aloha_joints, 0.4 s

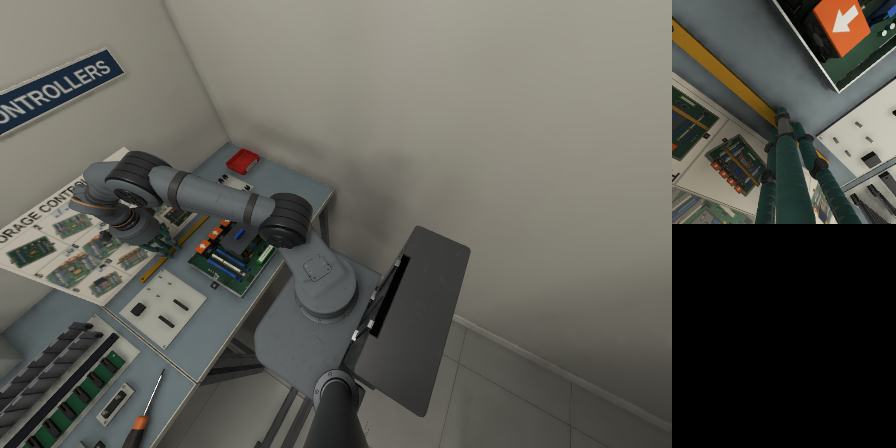R joints 26 -47 63 62 -17 65 94, 649 112 9, 0 0 -100, -100 0 0, 28. Torso joints 790. Base. Camera -27 110 751, 25 -44 -86, -87 -49 0
[0.445, -0.824, 1.100, 1.081, -0.301, 1.127, 1.639, 0.22, 0.790, 0.000, 0.000, 0.000]

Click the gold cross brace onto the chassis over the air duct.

[0.442, -0.820, 1.032, 1.102, -0.320, 1.184, 1.621, 0.15, 0.790, 0.000, 0.000, 0.000]
